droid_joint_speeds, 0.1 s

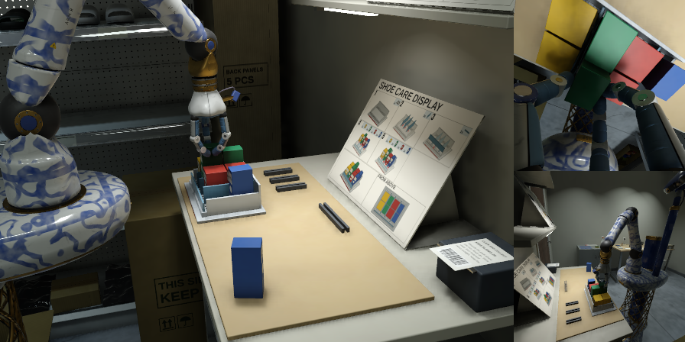R joints 4 19 17 119 -8 43 119, 444 72 1000, 1 0 -100, -19 -98 0, 27, tips 0 -43 147, 9 6 146, -9 6 146. Torso joints 594. Base. Camera 62 -1067 1388, 38 86 -35, 91 -42 -4

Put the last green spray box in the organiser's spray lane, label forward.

[-0.02, 0.10, -0.03, 0.01, -0.04, -0.11, 0.02, 0.92, 0.000, 0.000, 0.000, 0.000, 0.000, 0.000, 0.000, 0.000, 0.000, 0.000, 0.000, 0.000, 0.00]
